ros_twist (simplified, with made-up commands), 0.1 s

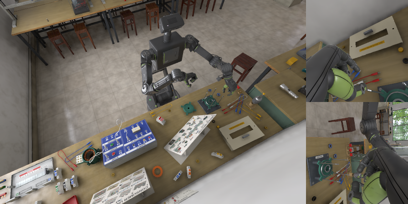R 475 -24 1155, 48 35 -80, -59 81 1, 9, tips 17 29 106, 18 65 107, 6 43 75, -10 41 66, -21 39 59. L 621 235 1049, 1 -1 -100, -97 -25 -1, 15, tips 15 -26 124, 15 -67 125, 6 -44 75, -10 -40 66, -21 -39 60. Base. Camera 955 -554 2018, -47 19 -86, 44 90 -4

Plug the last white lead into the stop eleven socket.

right_twist: {linear: {x: 0.005, y: 0.001, z: -0.002}, angular: {x: 0.00, y: 0.00, z: 0.00}}
right_gripper: {position: 0.010}
right_thumb: {thumb_x: 0.000, thumb_y: 0.000, thumb_z: 0.000}
right_index: {index_x: 0.000, index_y: 0.000, index_z: 0.000}
right_middle: {middle_x: 0.000, middle_y: 0.000, middle_z: 0.000}
right_ring: {ring_x: 0.000, ring_y: 0.000, ring_z: 0.000}
right_little: {little_x: 0.000, little_y: 0.000, little_z: 0.000}
left_twist: {linear: {x: 0.004, y: 0.001, z: -0.003}, angular: {x: 0.00, y: 0.00, z: 0.00}}
left_gripper: {position: 0.015}
left_thumb: {thumb_x: 0.000, thumb_y: 0.000, thumb_z: 0.000}
left_index: {index_x: 0.000, index_y: 0.000, index_z: 0.000}
left_middle: {middle_x: 0.000, middle_y: 0.000, middle_z: 0.000}
left_ring: {ring_x: 0.000, ring_y: 0.000, ring_z: 0.000}
left_little: {little_x: 0.000, little_y: 0.000, little_z: 0.000}
cmd_vel: {linear: {x: 0.019, y: 0.278}, angular: {z: 0.01}}
